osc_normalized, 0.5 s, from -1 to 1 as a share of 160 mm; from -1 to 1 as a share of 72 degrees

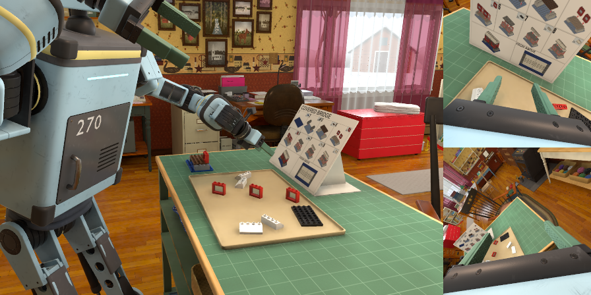R 457 -254 511, 74 39 -54, 20 -90 -39, 110. L 446 474 144, 50 58 -64, 75 -66 0, 63. Base. Camera 692 -797 501, -30 92 -26, 95 31 0

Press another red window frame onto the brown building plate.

[0.000, 0.000, 0.000, 0.000, 0.000, 0.000, -1.00, 0.555, -0.562, -0.223, -0.174, 0.139, 0.069, -0.15, 0.000, 0.000, 0.000]
